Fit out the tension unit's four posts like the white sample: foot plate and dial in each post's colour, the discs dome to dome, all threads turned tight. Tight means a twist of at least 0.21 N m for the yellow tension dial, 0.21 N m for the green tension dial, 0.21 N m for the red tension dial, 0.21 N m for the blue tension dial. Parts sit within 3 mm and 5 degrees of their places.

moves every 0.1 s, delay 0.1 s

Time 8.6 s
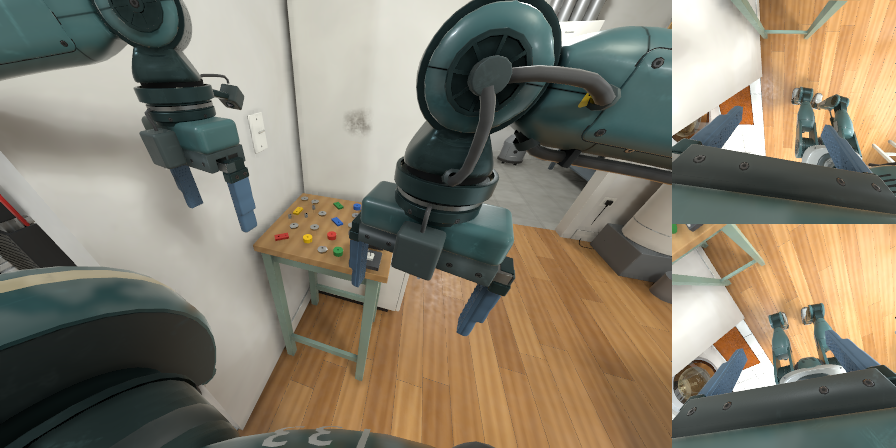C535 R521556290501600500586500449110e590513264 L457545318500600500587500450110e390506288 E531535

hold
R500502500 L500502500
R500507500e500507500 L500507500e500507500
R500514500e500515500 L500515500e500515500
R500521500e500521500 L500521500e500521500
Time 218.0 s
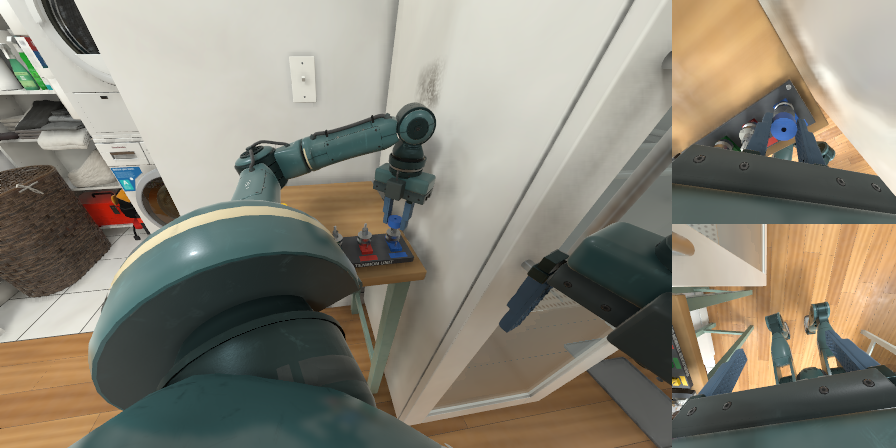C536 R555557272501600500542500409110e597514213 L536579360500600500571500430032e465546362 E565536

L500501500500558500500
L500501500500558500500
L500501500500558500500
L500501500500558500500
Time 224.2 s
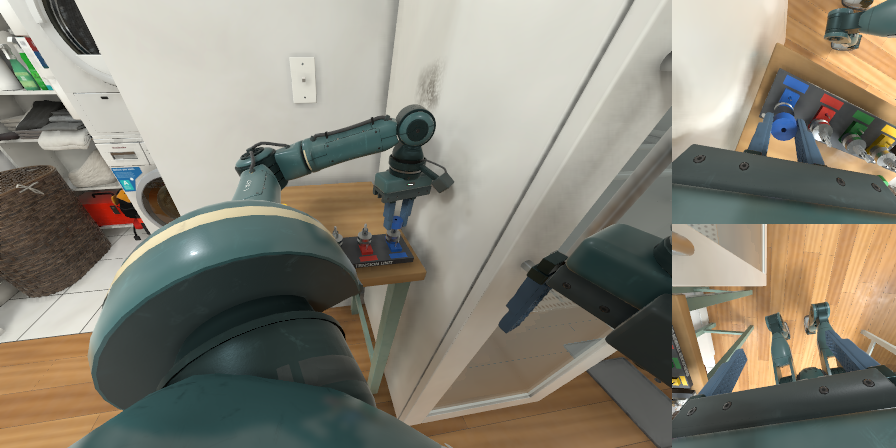C536 R555557272501600500542500409110e597514213 L537580359500600500403500474030e465547362 E565536

L501501501500541500500
L501501501500522500500
hold
hold
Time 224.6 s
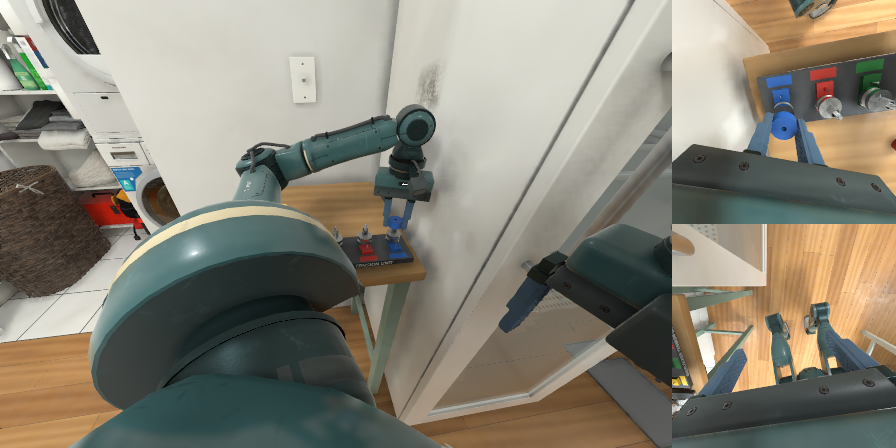C536 R555557272501600500542500409110e597514213 L537580360500600500403500526031e465547362 E565536

L500501500500502500513
hold
hold
hold
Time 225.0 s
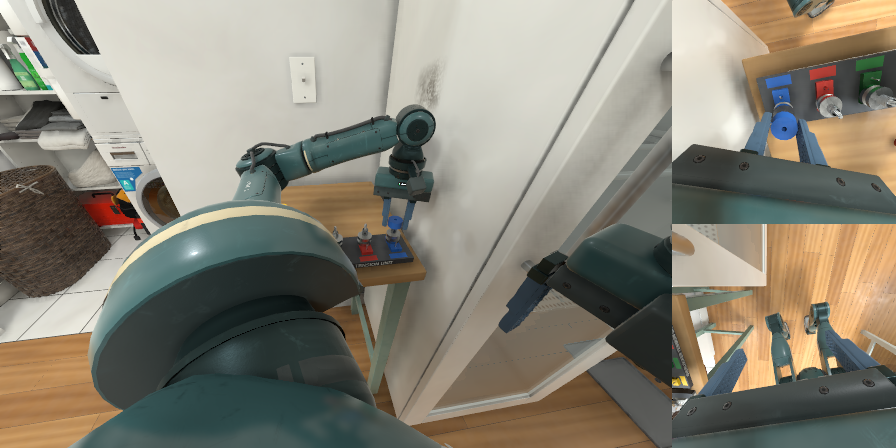C536 R555557272501600500542500409110e597514213 L537580360500600500404500528040e465547362 E565536

hold
hold
L500490500
L497480501500499500500
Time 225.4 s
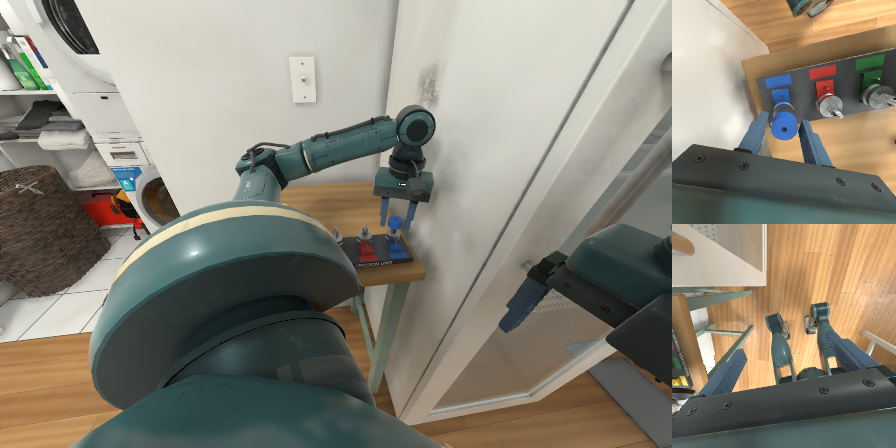C536 R555557272501600500542500409110e597514213 L536580360499600500404499528044e465547362 E565536

L487477506500494500500
L475481513500486500500
L463490520500475500500
L456499523500465500503
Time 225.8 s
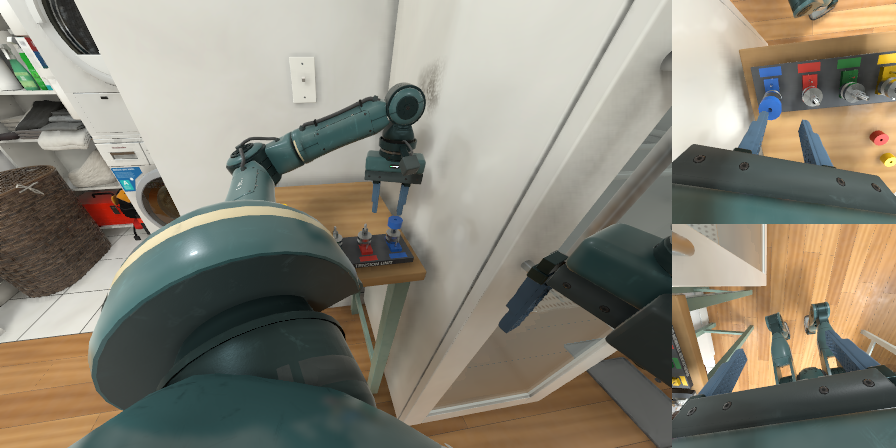C536 R554557272501600500542500409110e597514213 L529571363500600500401500515044e461545361 E565536

L453505525500458500500e451479478
L453506525500455500500e457482476
L454506524500453500500
L456506523500453501500
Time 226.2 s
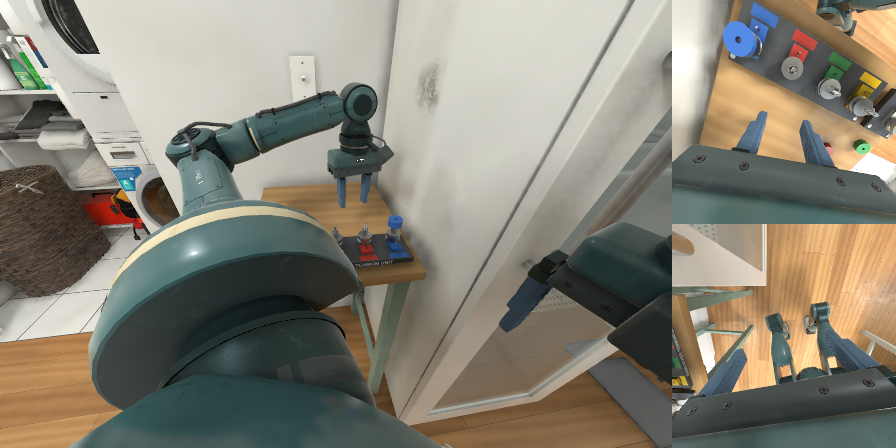C536 R555557272500600500542500409110e597514213 L510573374500600500411500455047e442536352 E565536

L457507523500453501500
L458507523500454500500
L456506524500454500500
L455506524500454500500
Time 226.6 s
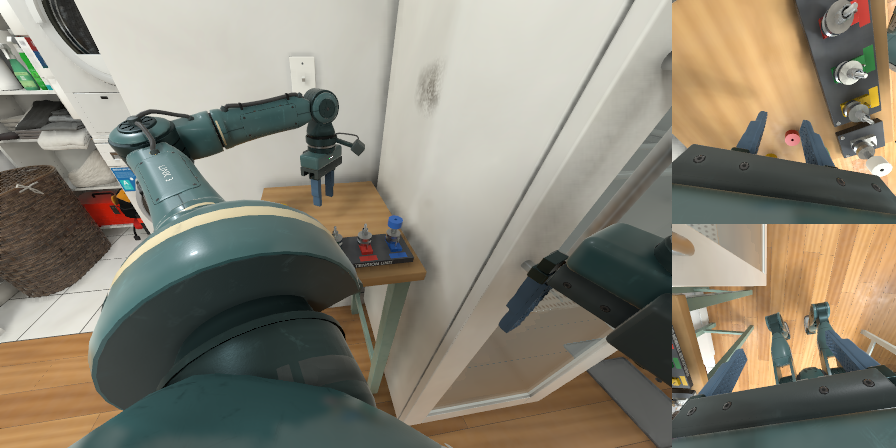C536 R555557272500600500542500409110e597514213 L492576383500600500459500409047e431530343 E565536

L454507525500455501500
L453508525500457501500
L453511525501464501500e492498490
L456515523501472500500
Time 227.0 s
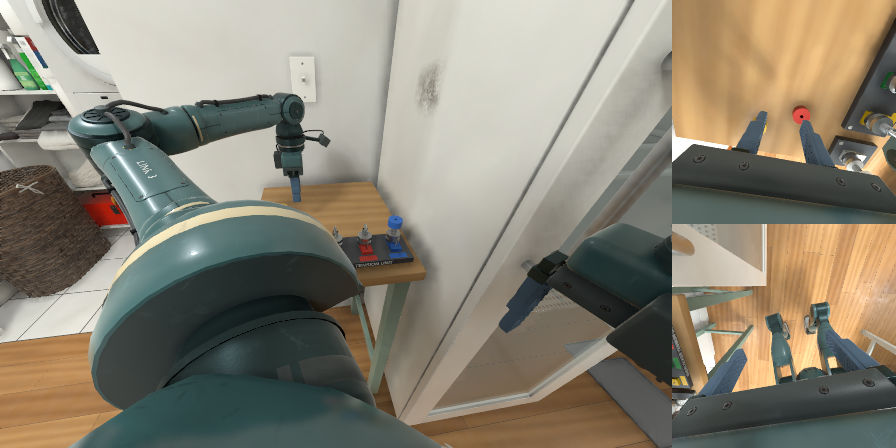C536 R555557272500600500542500409110e597514213 L472579394499600499521499402047e425526336 E565536

L469518517500485500500
L482518510
L494512504501500501500
hold
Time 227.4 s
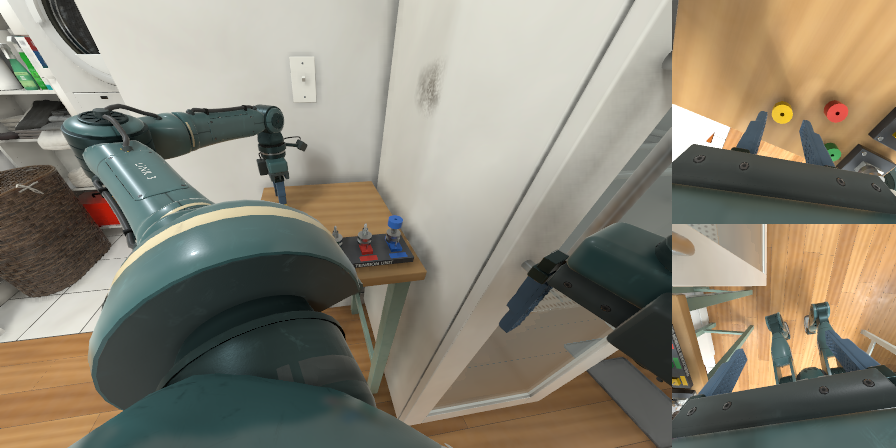C536 R555557272500600500542500409110e597514213 L461586400499600499539499408047e424526335 E565536

hold
hold
L500500500
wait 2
L500508500
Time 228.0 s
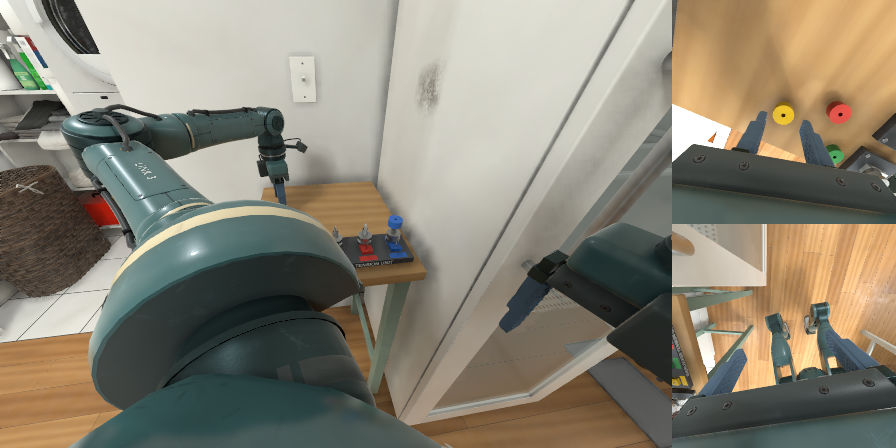C536 R555557272501600500542500409110e597514213 L461586400499600500539501408047e424526334 E565536

L499517500
L500521500
L500519501
L500511501
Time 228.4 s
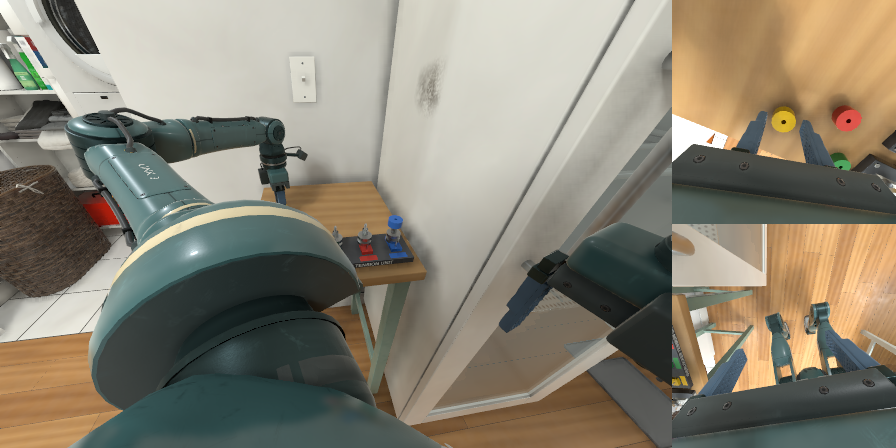C536 R555557272501600500542500409110e597514213 L460593400499600500539500408047e424527335 E565536

L500504500
hold
hold
hold
L500500500500500500492
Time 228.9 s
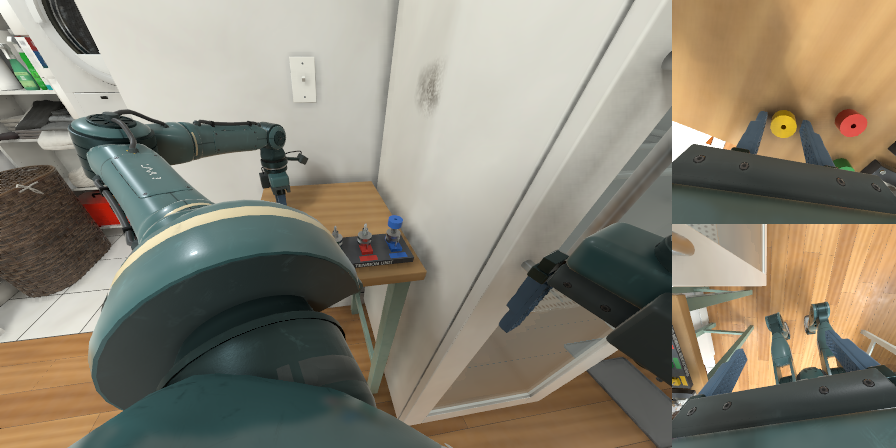C536 R555557272501600500542500409110e597514213 L460595400499600500539501408047e424528335 E565536

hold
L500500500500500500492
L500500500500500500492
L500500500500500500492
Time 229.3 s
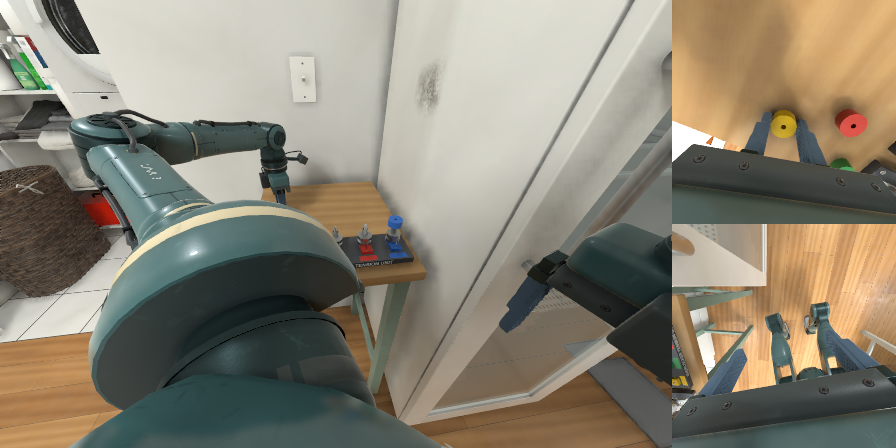C536 R555557272501600500542500409110e597514213 L460595400499600500539501408031e424528335 E565536

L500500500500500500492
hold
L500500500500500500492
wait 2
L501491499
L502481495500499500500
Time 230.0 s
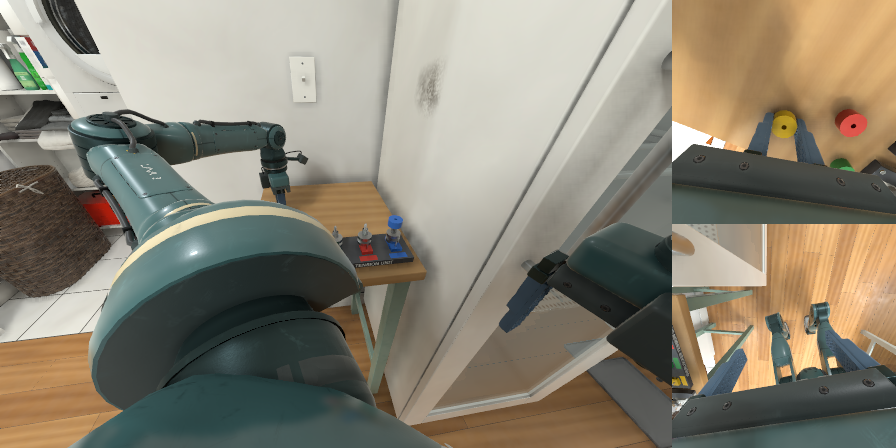C536 R555557272501600500542500409110e597514213 L460595400499600500539501408030e424528335 E565536

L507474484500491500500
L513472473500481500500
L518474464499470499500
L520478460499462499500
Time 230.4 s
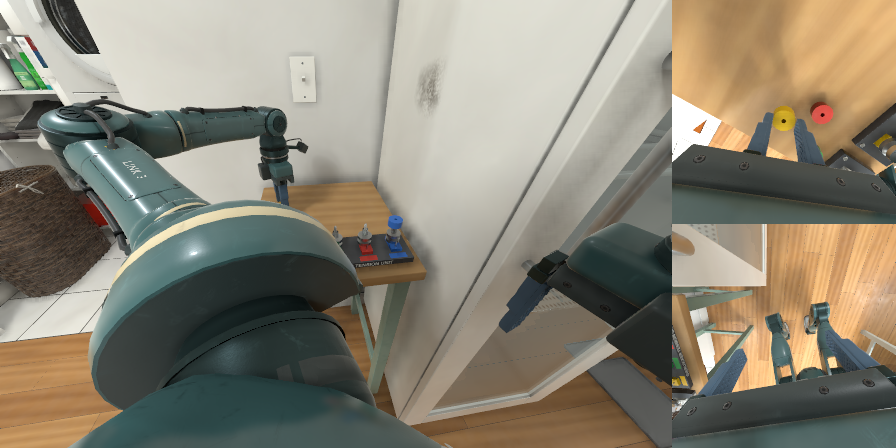C536 R555557272501600500542499409110e597514213 L464584392499600501555501417029e422524331 E565536

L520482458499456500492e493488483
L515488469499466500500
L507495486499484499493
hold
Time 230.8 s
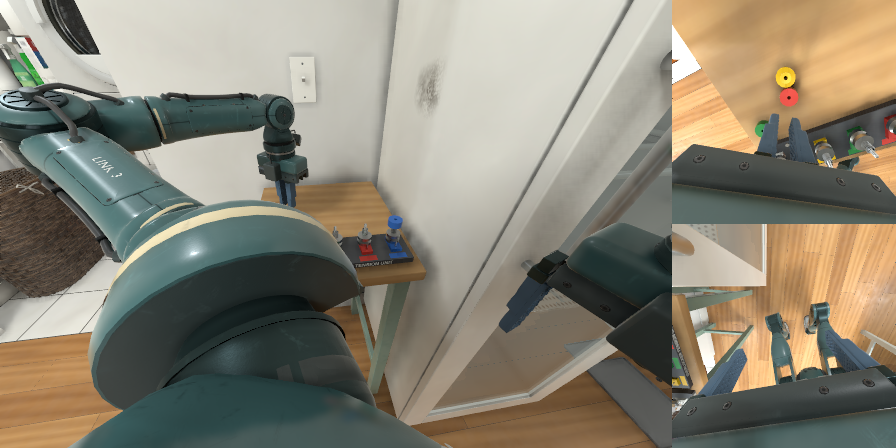C536 R555557272501600500542500409110e597514213 L471577378499600500589501454012e419519325 E565536

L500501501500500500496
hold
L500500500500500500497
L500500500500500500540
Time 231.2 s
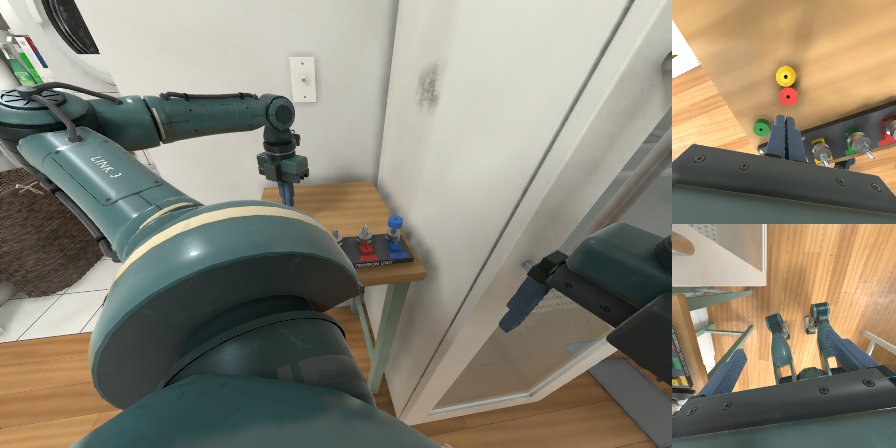C536 R555557272501600500542500409110e597514213 L471578378499600500589501455000e419519324 E565536

L500500500500500500540
L500500500500500500540
L500500500500500499540
L500500500500500499534
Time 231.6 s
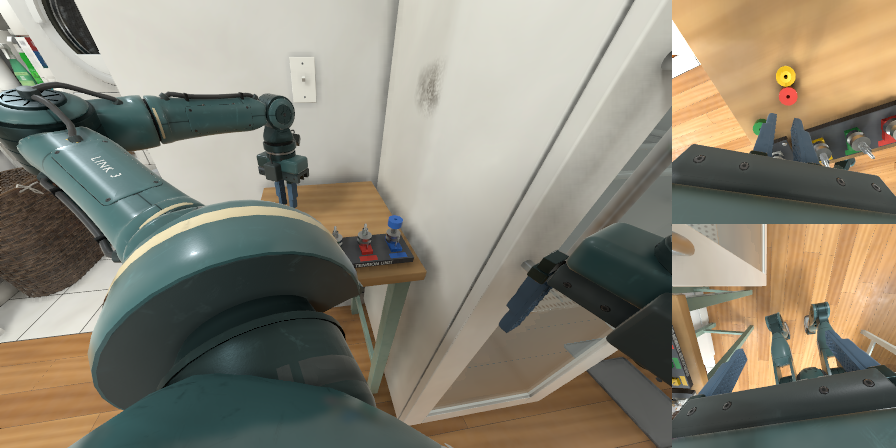C536 R555557272501600500542500409110e597514213 L471578378499600500589501455027e419519324 E565536

L500500500500500500500
hold
hold
hold
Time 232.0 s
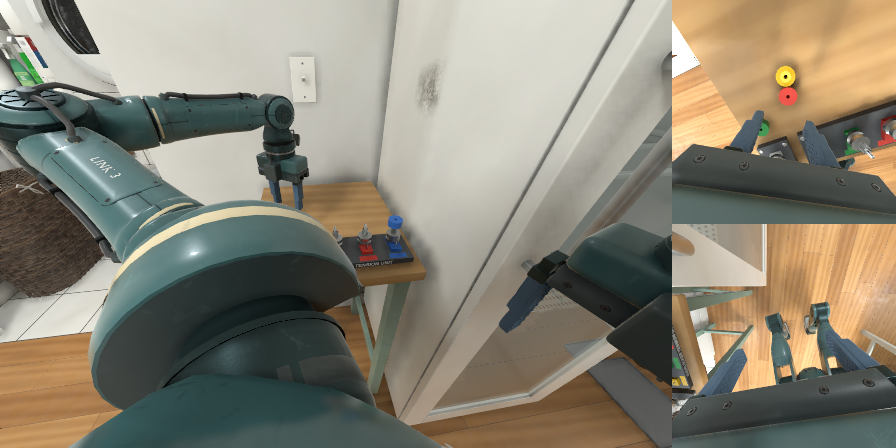C536 R555557272501600500542500409110e597514213 L471578378500600500589500455056e419519324 E565536

L503502509500492500500
L506506518500482500492
L508511525500471500500
L508515527500464500500
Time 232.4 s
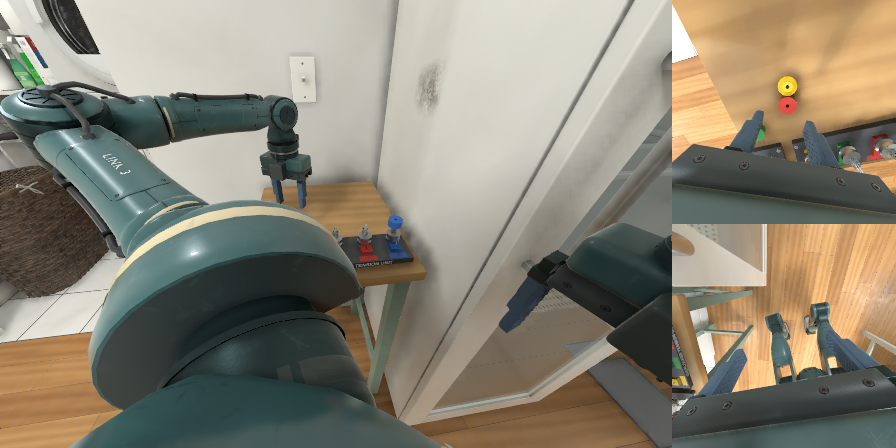C536 R555557272501600500542500409110e597514213 L473579382500600500596500471052e421519327 E565536

L506518521500467500500
L504518512500476500500
L502512505500487500500
hold
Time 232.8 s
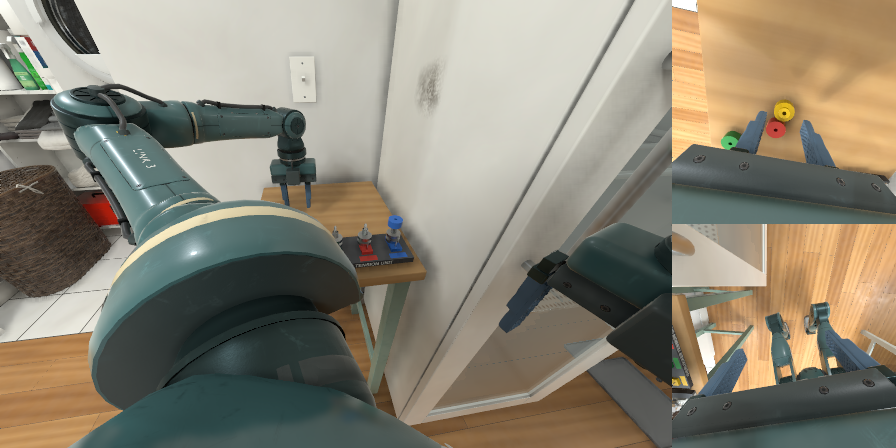C536 R555557272501600500542500409110e597514213 L475586390499600499599501513048e426520334 E565536

L500500500501499500497
hold
hold
hold
